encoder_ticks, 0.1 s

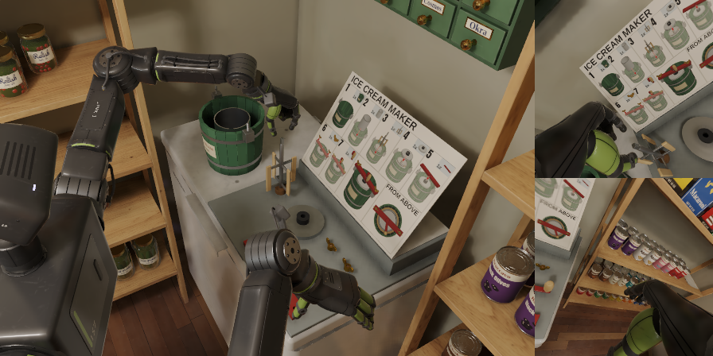R joints 101 25 -76 98 -113 95 -111, 522 -51 1112, 0 0 -100, 100 0 0, 96, tips 15 -12 123, 21 106 124, 4 106 125, -13 107 122, -28 104 102. L joints -16 113 20 94 88 -61 43, 490 500 1098, 1 0 -100, -91 -42 -1, 22, tips 15 -21 125, 15 -73 126, 6 -43 74, -10 -40 66, -22 -39 59. Torso joints 406. Base. Camera 384 -481 1852, 5 72 -69, 100 -7 0
3192,2332,1178,3165,758,3127,788,96,15,-12,123,21,106,124,4,106,125,-13,107,122,-28,104,102,1863,3334,2275,3122,3045,1351,2536,22,15,-21,125,15,-73,126,6,-43,74,-10,-40,66,-22,-39,59,406,0,0,2048

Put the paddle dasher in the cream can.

3192,2333,1178,3164,758,3126,787,96,15,-12,123,21,106,124,4,106,125,-13,107,122,-28,104,102,1862,3331,2274,3126,3041,1354,2539,14,15,-30,125,15,-67,126,6,-43,74,-11,-40,66,-22,-39,60,406,0,0,2048
